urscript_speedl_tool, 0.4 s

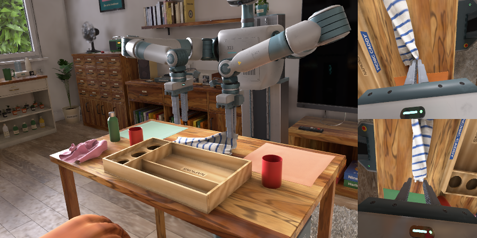R -13 358 1211, 0 100 0, -64 0 -77, 40. L 180 396 1099, 0 100 -1, 64 0 77, 6. Base. Camera 460, -2 28 96, 100 6 0

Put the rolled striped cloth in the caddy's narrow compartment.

speedl(in_tool([0.000, 0.000, 0.000, 0.00, 0.00, 0.00]), a=5) # right
rq_move(176) # right
speedl(in_tool([0.003, 0.010, -0.004, 0.00, 0.00, 0.00]), a=5) # left
rq_move(246) # left
set_base([0.000, 0.000, 0.000])
